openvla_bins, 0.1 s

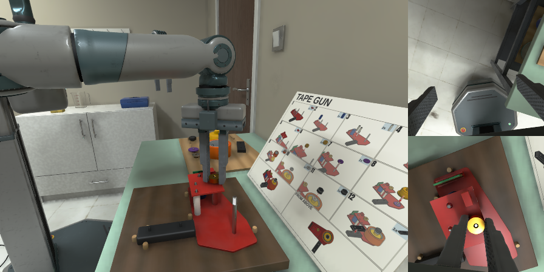R 24 93 485, 3 95 30, 95 7 -32, 26. L -224 -258 1164, 3 95 30, 60 22 -77, 128. Base. Camera 334, -3 -95 -30

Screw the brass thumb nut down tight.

128 128 128 129 168 140 42 128 128 128 128 128 128 255 128 128 128
